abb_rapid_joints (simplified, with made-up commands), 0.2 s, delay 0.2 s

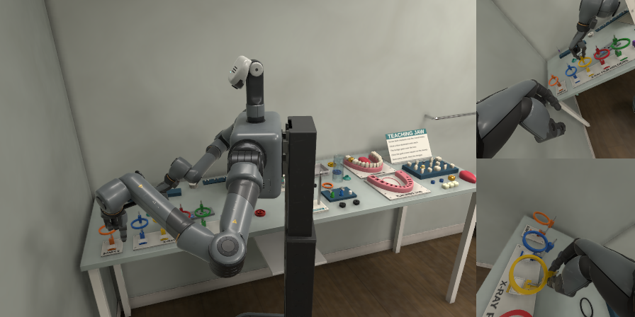R joints 33 52 -67 127 12 -76 83, 481 -70 968, 1 6 -100, 100 2 2, 0, tips 17 34 123, 24 55 125, 6 45 63, -14 43 56. L joints 0 65 10 127 89 -78 -21, 469 299 1108, 0 0 -100, -59 81 0, 13, tips 17 -26 123, 25 -67 125, 6 -44 75, -13 -41 67. Torso joints 766. Base. Camera -25 1178 1754, 11 -91 -40, -99 -10 -4
T_ROB_R: MoveAbsJ [33.0,51.9,-66.7,127.3,12.2,-76.4,82.5], v10, fine, tool0;
T_ROB_R: g_MoveTo 0.0;
T_ROB_R: Set_thumb [16.8,33.6,123.3];
T_ROB_R: Set_index [24.2,55.0,124.7];
T_ROB_R: Set_middle [5.6,44.7,63.4];
T_ROB_R: Set_ring [-13.6,42.7,55.9];
T_ROB_L: MoveAbsJ [0.2,65.1,10.1,126.8,88.5,-78.1,-21.1], v10, fine, tool0;
T_ROB_L: g_MoveTo 12.9;
T_ROB_L: Set_thumb [16.8,-25.9,123.1];
T_ROB_L: Set_index [25.3,-66.8,124.9];
T_ROB_L: Set_middle [5.6,-43.9,74.6];
T_ROB_L: Set_ring [-13.1,-40.5,66.8];
Set_torso [766.5];
Set_base [0.0,0.0,0.0];

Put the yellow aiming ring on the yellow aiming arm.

T_ROB_R: MoveAbsJ [32.1,51.2,-67.2,125.7,11.2,-75.0,83.1], v40, fine, tool0;
T_ROB_R: Set_thumb [25.1,61.4,111.9];
T_ROB_R: Set_index [22.1,28.3,110.4];
T_ROB_R: Set_middle [5.6,44.8,63.4];
T_ROB_R: Set_ring [-13.3,41.9,56.4];
T_ROB_L: MoveAbsJ [0.4,65.2,9.8,126.6,88.5,-78.1,-21.2], v10, fine, tool0;
T_ROB_L: g_MoveTo 12.6;
T_ROB_L: Set_thumb [16.7,-26.1,123.1];
T_ROB_L: Set_index [25.6,-67.0,124.9];
T_ROB_L: Set_middle [5.6,-43.6,74.3];
T_ROB_L: Set_ring [-13.3,-40.5,66.2];
